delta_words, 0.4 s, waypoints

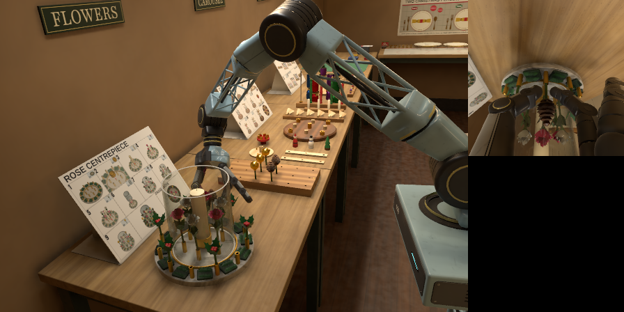R -113 606 1010, -5 83 -55, 99 -3 -12, 13, tips 0 -19 176, 30 114 166, 0 18 178, -30 117 163. Camera 692, -3 41 91, 100 7 0

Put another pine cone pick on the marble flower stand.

R right 27 up 38 away 70 tipaway 1 tipleft 1 open 9t500495500i500510491m500505500r500507494
